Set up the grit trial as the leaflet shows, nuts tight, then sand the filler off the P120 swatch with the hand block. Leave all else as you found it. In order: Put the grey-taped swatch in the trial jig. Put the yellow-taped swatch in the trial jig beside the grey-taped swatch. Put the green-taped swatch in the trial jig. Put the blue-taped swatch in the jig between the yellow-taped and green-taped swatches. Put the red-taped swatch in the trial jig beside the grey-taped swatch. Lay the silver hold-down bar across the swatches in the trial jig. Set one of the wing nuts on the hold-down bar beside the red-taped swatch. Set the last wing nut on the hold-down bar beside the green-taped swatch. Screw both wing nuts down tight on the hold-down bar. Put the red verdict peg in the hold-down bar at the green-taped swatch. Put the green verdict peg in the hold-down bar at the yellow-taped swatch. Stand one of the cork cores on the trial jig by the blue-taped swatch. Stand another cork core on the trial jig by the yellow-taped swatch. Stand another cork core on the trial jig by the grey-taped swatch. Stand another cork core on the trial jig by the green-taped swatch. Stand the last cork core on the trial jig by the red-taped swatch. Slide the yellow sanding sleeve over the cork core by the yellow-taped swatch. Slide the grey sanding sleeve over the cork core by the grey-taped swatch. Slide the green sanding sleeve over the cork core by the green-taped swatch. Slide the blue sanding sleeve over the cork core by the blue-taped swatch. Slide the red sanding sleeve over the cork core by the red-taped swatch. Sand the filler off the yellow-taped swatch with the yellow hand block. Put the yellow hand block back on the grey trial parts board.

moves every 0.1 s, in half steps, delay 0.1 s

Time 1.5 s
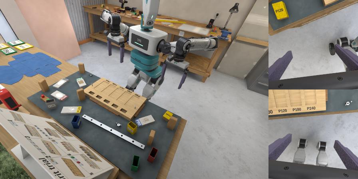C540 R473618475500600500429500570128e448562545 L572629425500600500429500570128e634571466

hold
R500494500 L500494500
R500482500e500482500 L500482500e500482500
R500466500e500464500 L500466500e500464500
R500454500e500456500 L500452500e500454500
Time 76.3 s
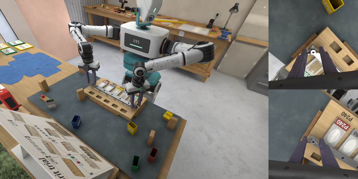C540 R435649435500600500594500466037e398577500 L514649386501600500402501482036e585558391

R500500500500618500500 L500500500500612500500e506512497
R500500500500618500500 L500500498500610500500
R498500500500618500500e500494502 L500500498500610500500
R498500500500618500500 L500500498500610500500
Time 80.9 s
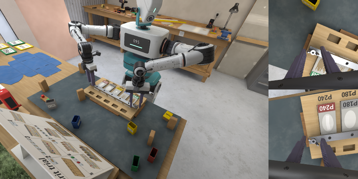C540 R435649435500600500580500440044e398577500 L514650386501600499402501481043e585558391

R500502500500392500500 L500500500502392500500
R500500500500396500500 L500498500500396500500
R500500500500416500500 L500500500500416500500e495486505
R500500500500440500460 L500500500500440500460
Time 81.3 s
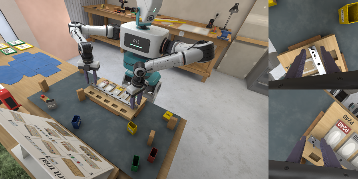C540 R435649435500600500599500510044e398578500 L514650386501600501440501420043e584555392

R500500500500464500460 L500500500500464500460
R500500500500484498460 L500500500500482500460
R500500500500494498500 L500500500
R500500500500498500471 L500500500500500500469
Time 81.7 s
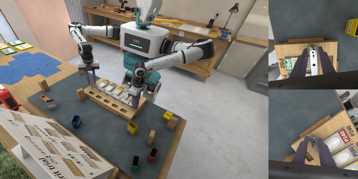C540 R435649435500600500596500528015e397579500 L514650387501600501456501410014e583554392

hold
R500500500
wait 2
R500500500500546500500e500492502 L498500498498544500500
R500500500500592500500 L498500498498588500500
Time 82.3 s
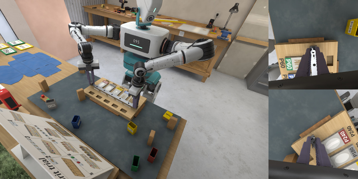C540 R435649435500600500597500524014e398578500 L514650387501600501452501412014e583555392

R500500500500608500500 L500500498500604502500
R500500500500608500500e500494500 L500500498500604502500e508512497
R500500500500608500500 L500500498500604500500
R500500500500608500500 L500500498500604500500
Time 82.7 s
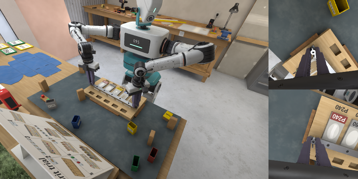C540 R435649435500600500585500447014e398577500 L514650386500600500405500469014e585558391

R498500500500608500500e500494500 L500500498500604500500e502512496
R498500500500608500500 L500500498498604500500
R498500500500608500500 L500500498498604500500
R498500500500608500500e502494498 L500500498500604500500e502508498
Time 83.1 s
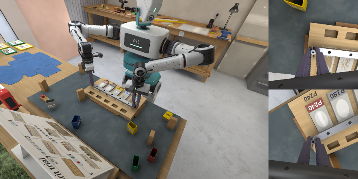C540 R435649435500600500520500402014e398577500 L514650386500600500411500545014e586561390

R498500502502610500500 L500500498500604500500
R498500502502610500500 L500500498498604500500
R498500502502608500500e502494496 L500500498498604500500
R500500502502608500500 L500500498498604500500
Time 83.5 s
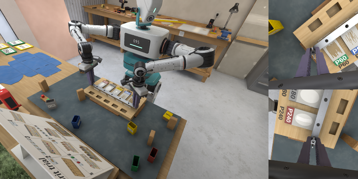C540 R435649435500600500442500419014e398575500 L514650387500600500469500595014e587564390

R500500502502608500500 L500500498500604500500e502506498
R500500502502608500500 L500500498500604500500
R500500502500608500500e502492498 L500500498498604502500
R500500502500610500500 L500500498498604502500
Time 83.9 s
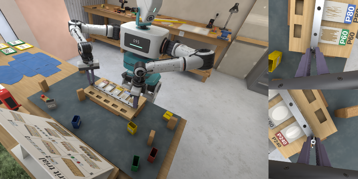C540 R435649435500600500401500486014e398574500 L514650387500600500545500589014e588566389

R500500502502610500500 L500500498498604500500e502508498
R500500502502608500500 L500500498500604500500
R500500502500608500500e502492500 L498500498500604500500e500506498
R500500502500604500500 L498500498500600500500
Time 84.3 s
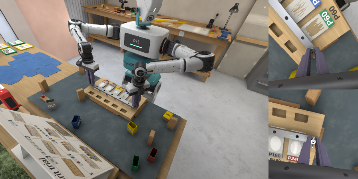C540 R434650435500600500422500563014e398573500 L514650387500600501595500532014e588568389

R500500502500584498500 L498500498498582502500
R502500502500560498530 L498500498498560502530e502502500
R502500502500536500500 L498500498500536502500
R502500502500518500500 L498500498500516500500
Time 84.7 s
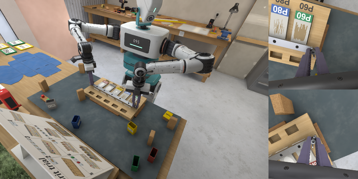C540 R434650435500600500468500595014e398573500 L514650387500600500597500478014e588569388

L500500500500506500500
R500500500
hold
hold
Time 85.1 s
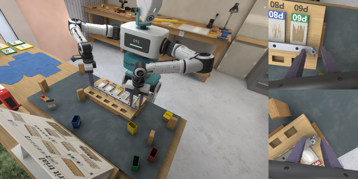C540 R435650435500600500472500596044e398573501 L514650386500600501596501473044e588569388

hold
hold
R500500500500454500500e502496496 L500500500500470500500
R500500500500408500500 L500500500500438500500
R500500500500392500500 L500500500500428500500
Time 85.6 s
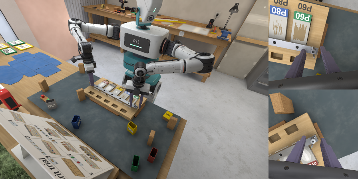C540 R435650435500600500442500581044e398573501 L514650386499600501600501495044e588568389

R500500500500392500500e500504498 L500500500500428500500e500492502
R500500500500390500500 L500500500500428500500
R500500500500390500500 L500500500500426500500
R500500500500390500500e500504498 L500500500500426500500e496492502
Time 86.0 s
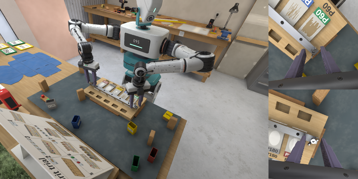C540 R435650435501600500401501513044e398574501 L514650386499600500588501548044e588567389

R500500500500390502500 L500500500500428500500
R500500500500390502500 L500500500500428500500
R500500500500390500500e500504500 L500500500500428498500e494490501
R498500500500390500500 L500500500500428498500
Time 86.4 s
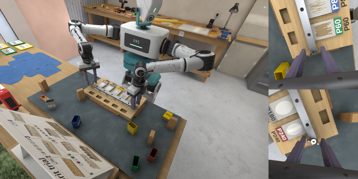C540 R435650435500600500423500436044e398575500 L514650386500600500550501587044e587565389

R498500500500392500500 L500500500500428500500
R500500500500392500500e500502500 L500500500500428500500
R502500500500390500500 L500500500500426500500
R502500500500390500500 L500500500500426500500e500490502
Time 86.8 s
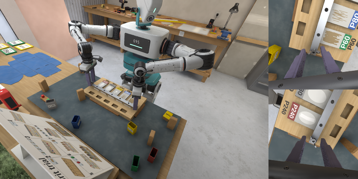C540 R435650435500600500495500400044e398576500 L514650386500600499497501600044e587565389

R500500500500390500500 L500500500500428500500
R500500500500390500500e500500500 L500500500500428500500
R498500500500390500500 L500500500500428500500
R500500500498390500500 L500500500500428500500e496486504
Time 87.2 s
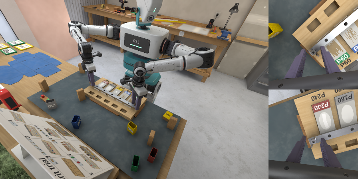C540 R435650435500600500570500429044e398577500 L514650386500600499445501584044e586563390

R500500500498392500500 L500500500500428500500
R500500500500392500500 L500500500500428500500
R500500500500394500500e500500500 L500500500500428500500
R500500498500414500500 L500500500500436500500
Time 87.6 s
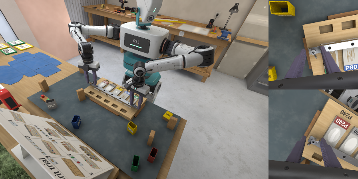C540 R435650435500600500600500502044e398578501 L514650386501600499410501543044e585561390

R500500500500440500460 L500500500500448500460
R500500500500464500460 L500500500500466500460
R500500500500484500460 L500500500500484502460
R500500500500494500460 L500500500500494502460
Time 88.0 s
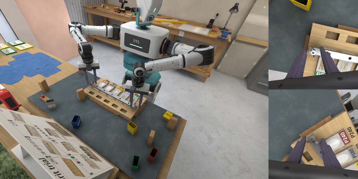C540 R435650435500600500595500532037e397578501 L514650386500600499401501517019e585560390

R500500500500498500490
R500500500500500500490
R500500500500502500490
hold
R500500500500500500500
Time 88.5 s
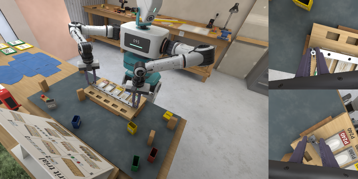C540 R435650435500600500595500533037e397578501 L514650386500600499401500516014e586560390

hold
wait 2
R500500500500546500500 L500500500500542500500e498496502
R500500500500592500500 L500500500500582500500
R500500500500608500500e500490502 L500500500500596500500
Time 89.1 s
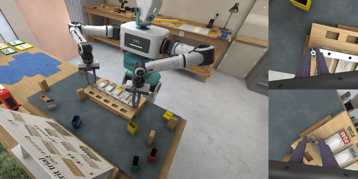C540 R435650435500600500600500510037e398578500 L514650386500600499407500537014e586561390

R500500500500608500500 L500500500500598500500
R500500500500610500500 L500500500500598500500
R500500500500610500500 L500500500500598500500e502508498
R500500500500610500500 L502500500500598500500
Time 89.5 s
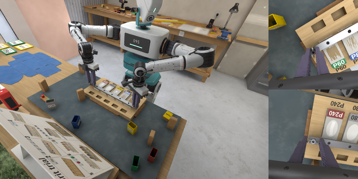C540 R435650435500600500575500434037e398577500 L514650386500600500455500589014e587563390

R500500500500610500500e500492502 L502500498500598500500
R500500500500610500500 L502500498498596500500
R500500502500610500500 L502500498498596500500e502508498
R500500502500610500500 L500500498498598500500
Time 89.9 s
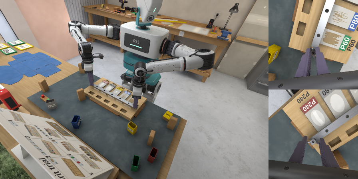C540 R435650435500600500502500400037e398576500 L514650387499600500526500596014e588565389

R500500502500608500500e500490504 L500500498498598500500
R500500502500608500500 L500500496498598500500e500502500
R500500502500610500500 L500500496498598500500
R500500502500610500500 L500500496498598500500
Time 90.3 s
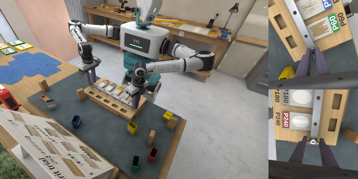C540 R435650435500600500429500430037e398575500 L514650387499600500584500554014e588567389

R500500502500610500500 L500500496498598500500
R500500502502610500500e502492498 L500500496498598500500e500504498
R500500502502610500500 L498500496500598500500
R500500502500610500500 L498500496500598502500
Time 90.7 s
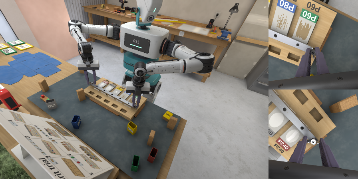C540 R435650435500600500400500505037e398574500 L514650387500600501599500483014e588569388

R500500502500610500500e502492500 L498500496500596502500e502504500
R500500502500608500500 L498500496498596502500
R500500502500604498500 L498500498498594502500
R500500502500586498500 L498500498500578502500
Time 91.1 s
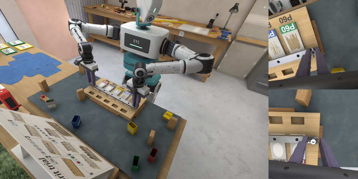C540 R434650435500600500435500576037e398573500 L514650387500600501562500422014e588570388

R500500502500562498510e500494500 L498500498500558500530e500500500
R500500502500536500507 L498500498500536500500
R500500502500516500500 L498500498500518502500
R500500502500506500500
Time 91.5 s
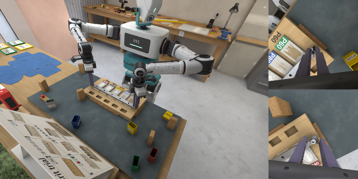C540 R434650435500600500470500595042e398572500 L514650386500600501529501404024e588571388

hold
hold
hold
hold
R500500500500454500500 L500500500500454500500
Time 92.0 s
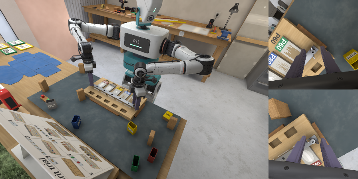C540 R434650435500600500472500596044e398572501 L514650386500600501528501404044e588571388

R500500500500408500500 L500500500500408500500e498492502
R500500500500392500500 L498500500500392500500
R500500500500392500500e500504498 L498500500500390498500
R500500498500392500500 L500500500500390500500
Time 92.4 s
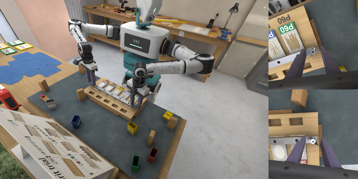C540 R434650435500600500414500552044e398574501 L514650386500600501586501448044e588570388

R500500498500390500500 L500500500500390500500e500488502
R502500500500390500500 L500500500500390500500
R500500500500390502500e500498500 L500500500500390500500
R500500500500392502500 L500500500500390500500
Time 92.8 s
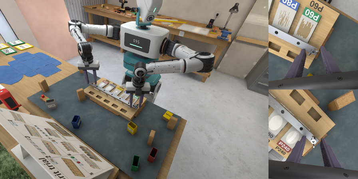C540 R435650435500600500404500472044e398575500 L514650386499600500596501528044e588568389

R500500500500392500500 L500500500500390500500e498490502
R500502500500390500500 L500500500500390500500
R498500500500390500500 L500500500500390500500e496486504
R500500500500392500500e500502500 L502500500500390500500
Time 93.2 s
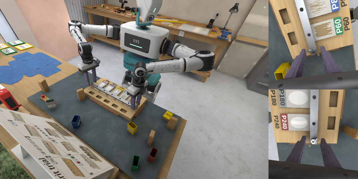C540 R434650435500600500455500411044e398576500 L514650386499600499544501590044e588566389

R500500500500392500500 L500500500502390500500
R502500500500390500500 L500500500502390500500
R500500500500390500500e500502500 L500500500500390498500e494488501
R500500500500392500500 L500500500500390498500
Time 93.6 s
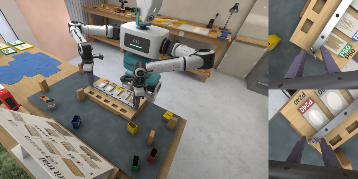C540 R435650435500600500535500406044e398577500 L514650386500600499464501593044e587563390

R500500500498392500500 L500498500500390500500e496486504
R500500500498390500500 L500500500500390500500
R500500500500390500500e500500502 L500500502500390500500e496486504
R500500500500392500500 L500500500500390500500
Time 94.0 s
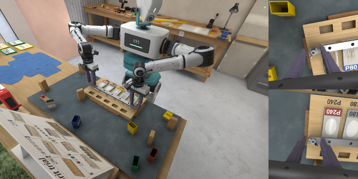C540 R435650435500600500592500461044e398578500 L514650386501600500407501536044e585561390

R500500500500396500500 L500500500500394500500e498486504
R500500502500416500500 L500500500500414500500
R500500500500440500460 L500498500500440502460
R500500500500464500460 L500500500500464500460
